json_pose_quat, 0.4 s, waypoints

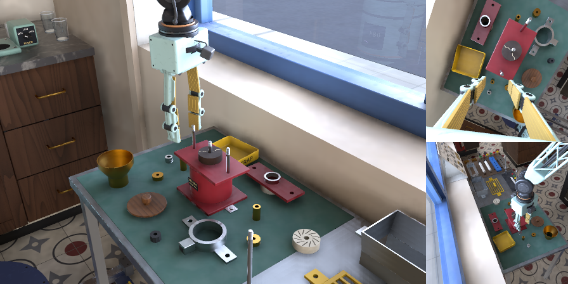R 584 -477 149, 0 0 -100, -95 -32 0, 70. Base. Camera 68 -1357 677, 49 72 -49, 82 -57 -2
{"arm": {"position": [0.584, -0.477, 0.149], "rotation": [0.003, -0.812, 0.583, 0.000], "gripper": 0.070}, "base": [0.000, 0.000, 0.000]}

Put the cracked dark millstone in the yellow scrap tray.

{"arm": {"position": [0.588, -0.572, 0.166], "rotation": [-0.001, -0.812, 0.584, -0.001]}}
